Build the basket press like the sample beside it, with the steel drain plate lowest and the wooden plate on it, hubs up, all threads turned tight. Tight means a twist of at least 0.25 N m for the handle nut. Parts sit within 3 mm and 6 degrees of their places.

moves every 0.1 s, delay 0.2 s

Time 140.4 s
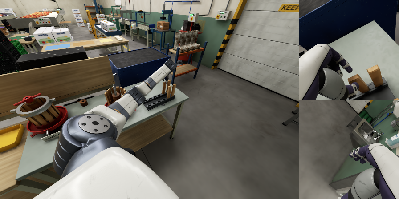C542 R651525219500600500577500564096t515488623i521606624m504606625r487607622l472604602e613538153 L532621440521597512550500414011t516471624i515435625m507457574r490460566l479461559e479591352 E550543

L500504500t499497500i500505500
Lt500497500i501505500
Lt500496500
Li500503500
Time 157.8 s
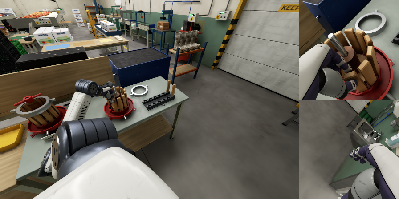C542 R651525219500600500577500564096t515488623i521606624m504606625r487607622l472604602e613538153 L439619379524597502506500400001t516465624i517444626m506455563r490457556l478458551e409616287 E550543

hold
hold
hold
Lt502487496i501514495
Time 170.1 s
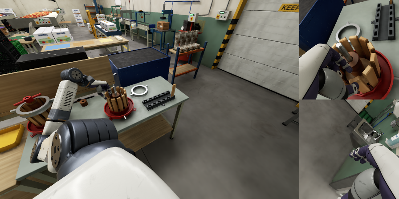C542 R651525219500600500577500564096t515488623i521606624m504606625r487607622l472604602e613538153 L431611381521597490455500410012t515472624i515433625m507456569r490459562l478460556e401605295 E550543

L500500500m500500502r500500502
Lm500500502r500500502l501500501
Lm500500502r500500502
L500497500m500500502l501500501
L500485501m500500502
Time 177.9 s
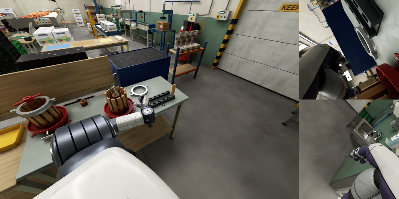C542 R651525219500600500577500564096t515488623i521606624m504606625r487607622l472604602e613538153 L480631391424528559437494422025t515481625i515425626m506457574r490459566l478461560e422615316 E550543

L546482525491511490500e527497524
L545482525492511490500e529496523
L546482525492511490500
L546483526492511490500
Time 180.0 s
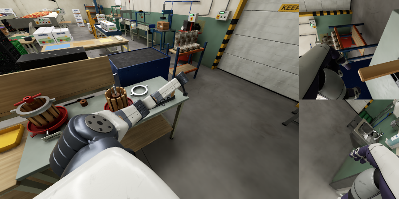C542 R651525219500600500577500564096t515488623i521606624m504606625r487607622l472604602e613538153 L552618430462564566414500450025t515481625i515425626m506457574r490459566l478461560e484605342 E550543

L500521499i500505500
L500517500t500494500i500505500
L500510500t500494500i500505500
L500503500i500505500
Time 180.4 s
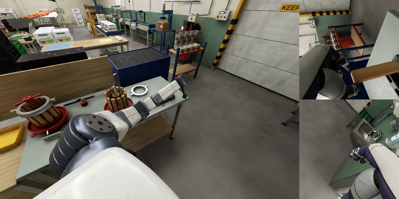C542 R651525219500600500577500564096t515488623i521606624m504606625r487607622l472604602e613538153 L552623430462564566414500450015t515474625i516430626m506457574r490459566l478461560e484607341 E550543

Lt500498499i500502499
Lt501487496i502514496m500500499r500500499l500499498
Lt503475490i504525491m500500497r500500497l501500497
L500498500t503468486i505531487l501499497
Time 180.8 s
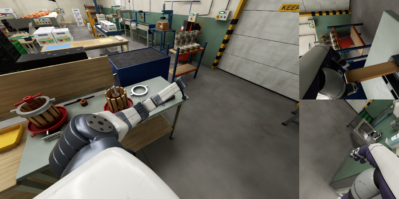C542 R651525219500600500577500564096t515488623i521606624m504606625r487607622l472604602e613538153 L552625430462564566414500450011t515471625i515433626m506457574r490459566l478461560e484607340 E550543

L500489500m500500497r500500497l501499497
L500479500i504531486m500500497r500500497
L500475500m500500497l500500498
L500479500m500500497r500500497l500500498
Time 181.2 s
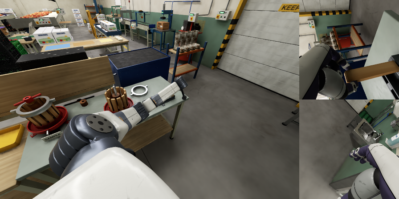C542 R651525219500600500577500564096t515488623i521606624m504606625r487607622l472604602e613538152 L552624430462564566414500450008t515468624i515434625m506457571r490459563l479460556e484607341 E550543

L500487500
Lt505470487m500500497r500499497l500499498
hold
Lm500500497r500499498l500499498
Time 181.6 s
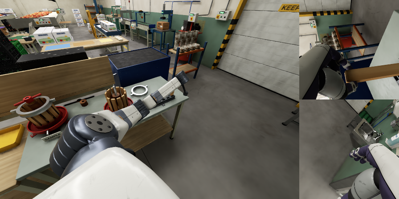C542 R651525219500600500577500564096t515488623i521606624m504606625r487607622l472604602e613538153 L552616430462564566414500450008t514468624i518434625m506457567r490460559l479460554e484604342 E550543

hold
L500496500
L500487500t506470487m500499499r500499499l500499499
L500483500
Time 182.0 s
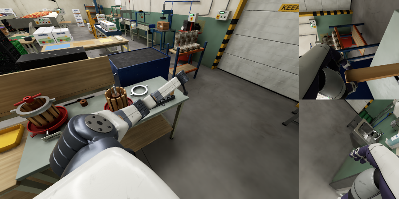C542 R651525219500600500577500564096t515488623i521606624m504606625r487607622l472604602e613538153 L552615430462564566414500450008t514468624i518434625m506457564r490459557l478459552e484604342 E550543

L500485500
L500490500
L500495500
hold
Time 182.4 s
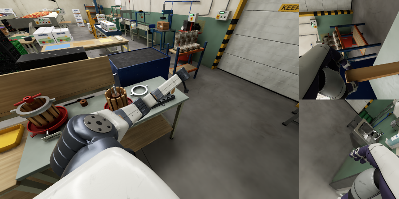C542 R651525219500600500577500564096t515488623i521606624m504606625r487607622l472604602e613538153 L552609430462564566414500450008t516468624i518434625m506456563r490458556l478458551e485602344 E550543

hold
hold
hold
Le494494506
Le489488511
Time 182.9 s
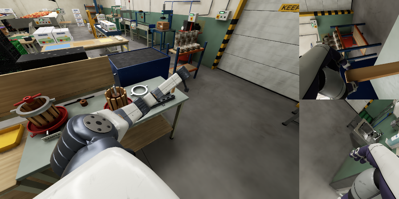C542 R651525219500600500577500564096t515488623i521606624m504606625r487607622l472604602e613538153 L552609430462564566414500450008t516468624i518434625m506456563r490458556l478458551e485602344 E550543

Le487484514
Le488484513
Lt506470487m500499499r499499499e490486510
hold
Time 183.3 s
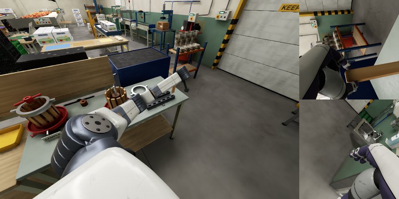C542 R651525219500600500577500564096t515488623i521606624m504606625r487607622l472604602e613538152 L552609430461564566414500449008t516468624i518434625m506456563r490458556l478458551e481598347 E550543

hold
hold
hold
L490492496
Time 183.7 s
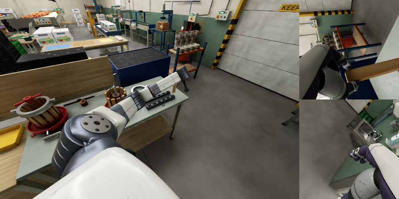C542 R651525219500600500577500564096t515488623i521606624m504606625r487607622l472604602e613538153 L552609430461564566414500450009t518469624i518434625m506455562r490457556l478458551e479595350 E550543

L478484491500499500500
L465479487499497497500
L457477484498495493500
L452477484497493490500
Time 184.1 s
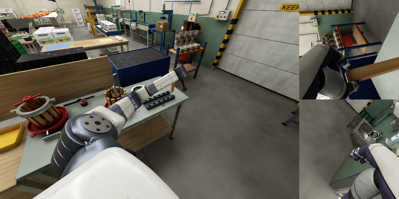C542 R651525219500600500577500564096t515488623i521606624m504606625r487607622l472604602e613538152 L546605427461565566414501449009t518469624i517434625m506455562r490457556l478458551e474595350 E550543

L450477483497491489500
L449479483496491489500
L449480483496491489500e452490495
L449481483496490489500e451487493
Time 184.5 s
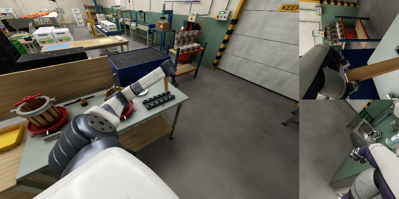C542 R651525219500600500577500564096t515488623i521606624m504606625r487607622l472604602e613538152 L524595419465573559421511439009t518469624i517434625m506455562r490457556l478458551e452594350 E550543

L448482483496490489500e450486489
L448484483496491489500e451487485
L448484483496491489500e456494480
L449485483497491489500e467508476
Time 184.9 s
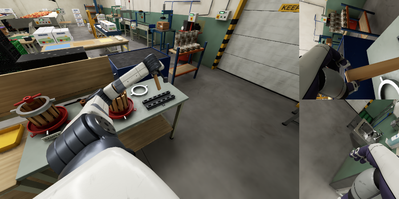C542 R651525219500600500577500564096t515488623i521606624m504606625r487607622l472604602e613538152 L506589413470580551431519430009t518469624i517434625m506455562r490457556l478458551e436590347 E550543

L447486483497491488500
L446489483496490489500
L445490483496490489500
L445491483496491489500
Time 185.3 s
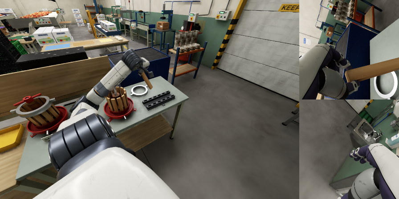C542 R651525219500600500577500564096t515488623i521606624m504606625r487607622l472604602e613538153 L485583406478587545443526422009t518469624i517434625m506455562r490457556l478458551e422593338 E550543

L445493483496491489500t502470487
L445495483496490489500
L445497483496490489500
L445499482496491489500
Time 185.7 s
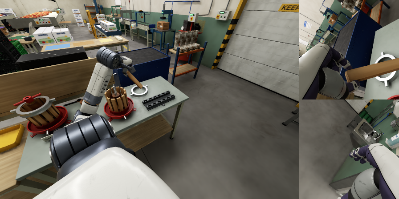C542 R651525219500600500577500564096t515488623i521606624m504606625r487607622l472604602e613538153 L460579397489592537461530413009t518469624i517434625m506455562r490457556l478458551e421607325 E550543

L445500482496491489500
L445503482496491489500e494509482
L445506483496491489500e481503473
L445508482496491489500e479502470
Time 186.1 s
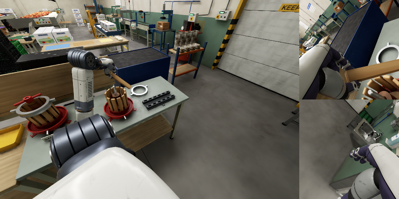C542 R651525219500600500577500564096t515488623i521606624m504606625r487607622l472604602e613538153 L440578391498595532475531408009t518469624i517434625m506455562r490457556l478458551e422612320 E550543

L446510482497491489500e483502471
L448514482497491489500e488505472
L450518483496491489500e494506476
L451522483496491489500
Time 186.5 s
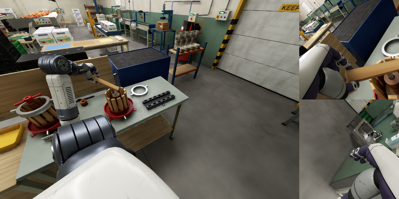C542 R651525219500600500577500564096t515488623i521606624m504606625r487607622l472604602e613538153 L418582383510595528491529405009t518469624i517434625m506455562r490457556l478458551e415614309 E550543

L453527484497491489500
L456533485497491489500
L460536486497491489500
L464541487496491489500
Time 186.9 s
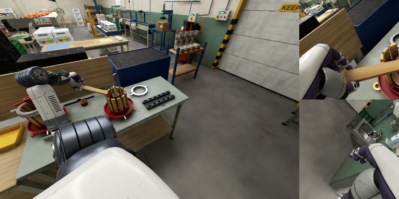C542 R651525219500600500577500564096t515488623i521606624m504606625r487607622l472604602e613538152 L399592376522594526508524403009t518469624i517434625m506455562r490457556l478458551e414617300 E550543

L469545488496492490500
L474549490497492490500
L478551491497491489500
L484553493497491489500
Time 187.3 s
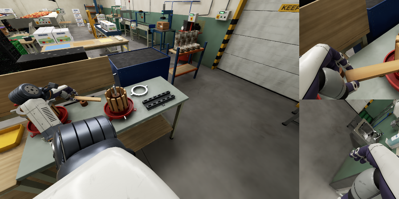C542 R651525219500600500577500564096t515488623i521606624m504606625r487607622l472604602e613538152 L383612371536590524525516404009t518469624i517434625m506455562r490457556l478458551e418623292 E550543

L488555494496491489500
L491554496497491490500e516511497
L494551498497492490500e515510500
L497544499498494492500e512507500
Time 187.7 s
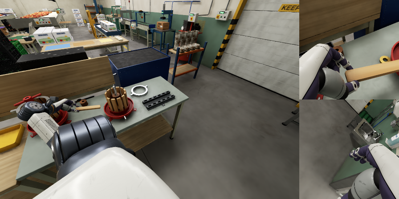C542 R651525219500600500577500564096t515488623i521606624m504606625r487607622l472604602e613538152 L378632369546585525537507407009t518469624i517434625m506455562r490457556l478458551e422626289 E550543

L499533499498496495500e508504499
L500519499499497498500
hold
hold
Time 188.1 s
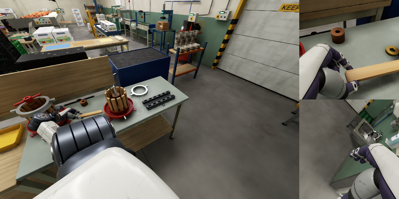C542 R651525219500600500577500564096t515488623i521606624m504606625r487607622l472604602e613538153 L377648368552581526545500411009t518469624i517434625m506455562r490457556l478458551e427629289 E550543

hold
hold
L500511500501501498500
L503521501502501495500
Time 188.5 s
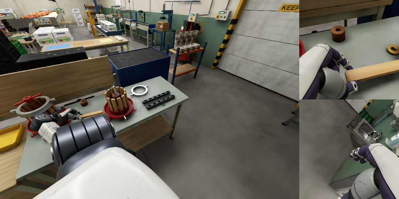C542 R651525219500600500577500564096t515488623i521606624m504606625r487607622l472604602e613538153 L377649368552581527546500411009t518469624i517434625m506455562r490457556l478458551e428629289 E550543

L510523505502501495500
L518517509502501497500
L525509512
L529503514
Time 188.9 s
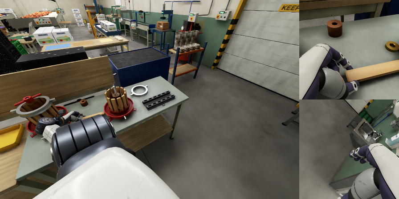C542 R651525219500600500577500564096t515488623i521606624m504606625r487607622l472604602e614538153 L380656369557578528544500410009t518469624i517434625m506455562r490457556l478458551e429630290 E550543

L531500516500500499500
L531499516e523507507
L530500516
L530500516
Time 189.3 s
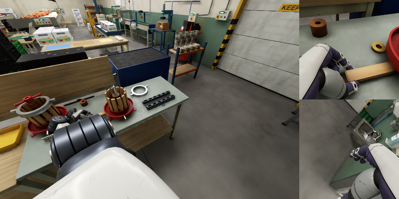C542 R651525219500600500577500564096t515488623i521606624m504606625r487607622l472604602e613538153 L394657376558577528544500410009t518469624i517434625m506455562r490457556l478458551e439634292 E550543

L531500516
L529499515
L522500511500498500500
L514500507500496500500
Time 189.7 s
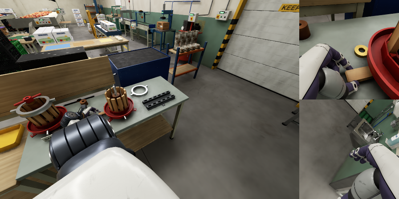C542 R651525219500600500577500564096t515488623i521606624m504606625r487607622l472604602e613538153 L405657382558577528544500410009t517469624i517434625m506455562r490457556l478458551e446635293 E550543

L507500503
hold
hold
L499500500
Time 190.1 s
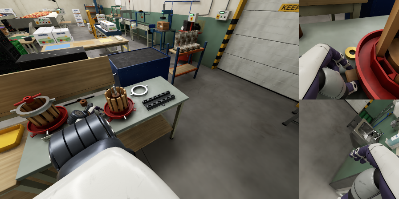C542 R651525219500600500577500564096t515488623i521606624m504606625r487607622l472604602e613538153 L410657384557577530547500412009t517469624i517434625m506455562r490457556l478458551e452636293 E550543

hold
hold
L497500499500496500500
L495500498500493500500
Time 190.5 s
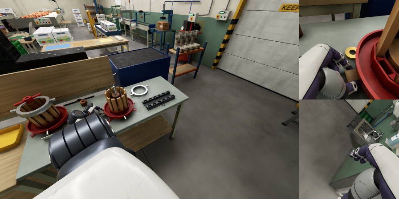C542 R651525219500600500577500564096t515488623i521606624m504606625r487607622l472604602e613538153 L410657384557577530547500412009t517469624i517434625m506455562r490457556l478458551e452636293 E550543

L495500498500491500500
L495500498500491500500
L494501497500491500500
L493500497500491500500
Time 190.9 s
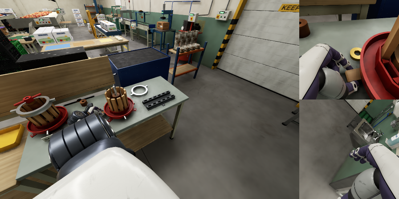C542 R651525219500600500577500564096t515488623i521606624m504606625r487607622l472604602e613538153 L408657384553577535556500417009t517469624i517434625m506455562r490457556l478458551e454637293 E550543

L494500498500491500500
L495500498500492500500e512500503
L498500499500495500500
L499500500
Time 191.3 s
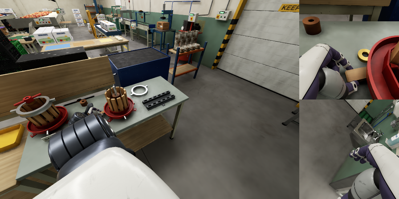C542 R651525219500600500577500564096t515488623i521606624m504606625r487607622l472604602e613538153 L405657383548577542566500425009t517469624i517434625m506455562r490457556l478458551e458637292 E550543

hold
hold
hold
L498500499500496500500
L496500498500493500500
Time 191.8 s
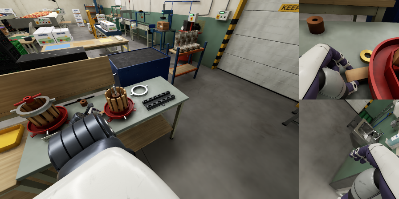C542 R651525219500600500577500564096t515488623i521606624m504606625r487607622l472604602e613538153 L405658383547577543568500427009t517469624i517434625m506455562r490457556l478458551e460637293 E550543

L495500498500491500500
L494500498500491500500
L495500498500491500500
L495500498500491500500
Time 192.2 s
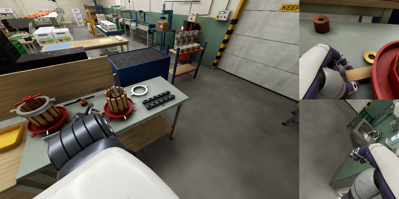C542 R651525219500600500577500564096t515488623i521606624m504606625r487607622l472604602e613538153 L403658383543577547574500433009t517469624i517434625m506455562r490457556l478458551e463637294 E550543

L495500498500491500500
L494500498500491500500
L494500498500491500500
L495500498500492500500
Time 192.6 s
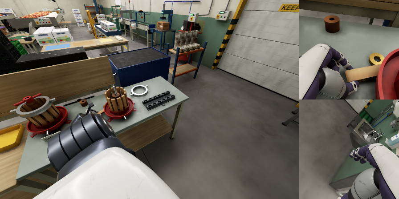C542 R651525219500600500577500564096t515488623i521606624m504606625r487607622l472604602e613538153 L401658382537577552582500443009t517469624i518434625m506455562r490457556l478458551e467637295 E550543

L497500499500495500500
hold
hold
L498500500500496500500
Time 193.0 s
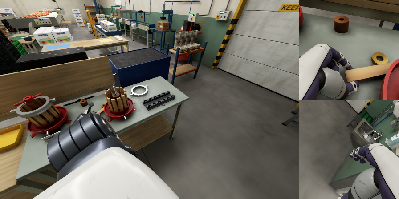C542 R651525219500600500577500564096t515488623i521606624m504606625r487607622l472604602e613538153 L398658382531577556588500452009t517469624i518434625m506455562r490457556l478458551e471637296 E550543

L496500499500493500500
L495500498500491500500
L494500498500491501500
L494500498500491500500
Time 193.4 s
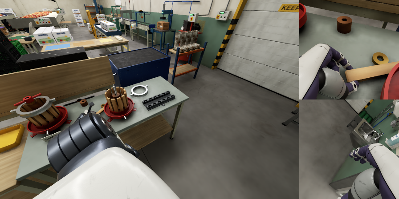C542 R651525219500600500577500564096t515488623i521606624m504606625r487607622l472604602e613538153 L398658382528577558590499456009t517469624i518434625m506455562r490457556l478458551e473636297 E550543

L494500498500491500500
L495499499500491500500
L496499499500492501500
hold
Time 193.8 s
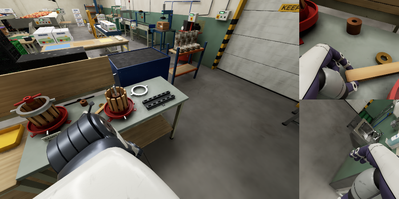C542 R651525219500600500577500564096t515488623i521606624m504606625r487607622l472604602e613538153 L395658381521577561595500468009t517469624i518434625m506455562r490457556l478458551e477635300 E550543

hold
hold
L503493499t505470488i503531486
L506485498
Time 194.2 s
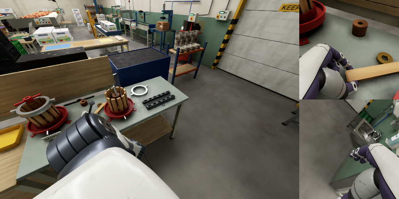C542 R651525219500600500577500564096t515488623i521606624m504606625r487607622l472604602e613538152 L393657381516577562597500475009t517469624i518434625m506455562r490457556l478458551e480634302 E550543

L505481498
L503482499
L501488500500500499500
hold
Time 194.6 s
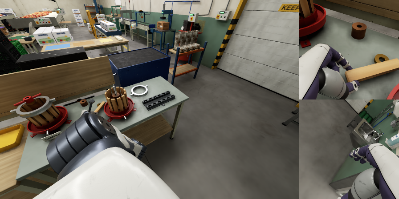C542 R651525219500600500577500564096t515488623i521606624m504606625r487607622l472604602e613538152 L395653380516577562597500475009t518469624i516435625m506455562r490457556l478458551e481634303 E550543

hold
hold
Lt502470487
L500493502500502502500
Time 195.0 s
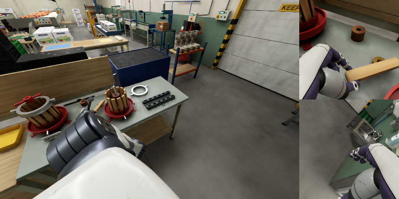C542 R651525219500600500577500564096t515488623i521606624m504606625r487607622l472604602e613538152 L395650380516577562597500475009t519469624i516435625m506455562r490457556l478458551e481633304 E550543

L500481505499505505500
L502468511499509509500
L505461519498512511500t501470487
L508459527498513512500e483497514
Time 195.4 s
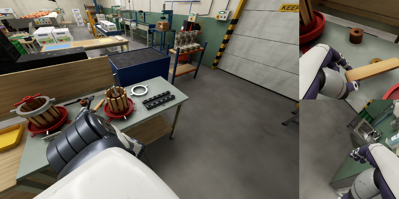C542 R651525219500600500577500564096t515488623i521606624m504606625r487607622l472604602e613538153 L395645381515578561595504471009t519469624i516435625m506455562r490457556l478458551e478633305 E550543

L511460533498514513500
L516462535498514514500
L519464535498514514500
L523466534499514513500
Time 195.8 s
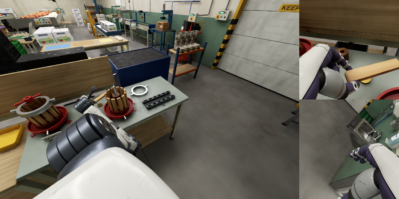C542 R651525219500600500577500564096t515488623i521606624m504606625r487607622l472604602e613538153 L399628393512582555586520453009t518469624i516434625m506455562r490457556l478458551e471632310 E550543

L527468533498514513500
L531470531498514513500t501470487
L534472529498514513500
L537474527498514513500
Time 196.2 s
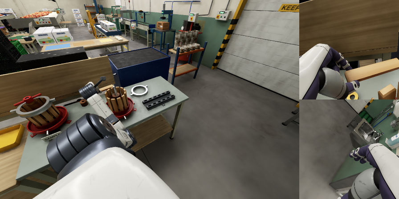C542 R651525219500600500577500564096t515488623i521606624m504606625r487607622l472604602e613538153 L408616405507586551572532438009t518469624i516434625m506455562r490457556l478458551e467630315 E550543

L541475524499514513500
L543476521499514513500
L545478518498514513500
L547481516498514513500
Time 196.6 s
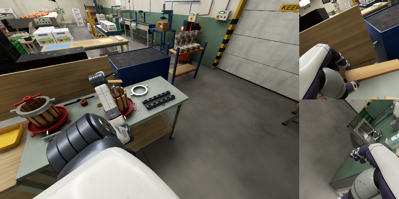C542 R651525219500600500577500564096t515488623i521606624m504606625r487607622l472604602e613538153 L423605416500588548551542424009t517469624i516434625m506455562r490457556l478458551e464627320 E550543

L549483513498515512500
L550485511498514512500
L550486509498514513500
L551488507498514513500
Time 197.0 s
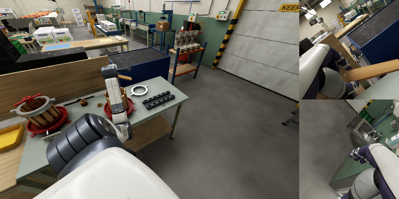C542 R651525219500600500577500564096t515488623i521606624m504606625r487607622l472604602e613538153 L445596423492588546522547414009t517469624i516434625m506455562r490457556l478458551e464624325 E550543

L552491505498514513500
L553493504498514513500
L553494503498514513500
L553496502498515512500
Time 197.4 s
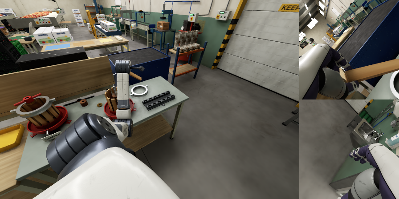C542 R651525219500600500577500564096t515488623i521606624m504606625r487607622l472604602e613538153 L463592426484588546499546411009t517469624i516434625m506455562r490457556l478458551e465622328 E550543

L553498501498515512500
L553500500498514513500t501471488
L554501500498514513500
L554504500497514513500
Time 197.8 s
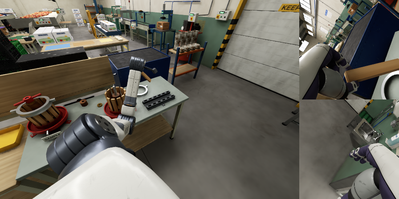C542 R651525219500600500577500564096t515488623i521606624m504606625r487607622l472604602e613538153 L485590426477585547473541413009t517469624i516434625m506455562r490457556l478458551e468618332 E550543

L553506500497514513500
L552509500498514513500
L551511500498514512500
L551514501498515512500
